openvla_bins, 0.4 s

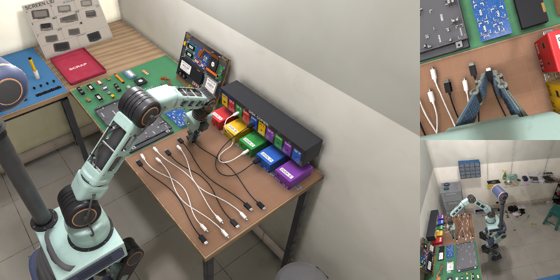R -75 -11 1547, -19 50 85, 80 -42 43, 17. Base. Camera 1082, -1 -72 -69

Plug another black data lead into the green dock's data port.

128 128 129 128 128 128 0 128 128 128
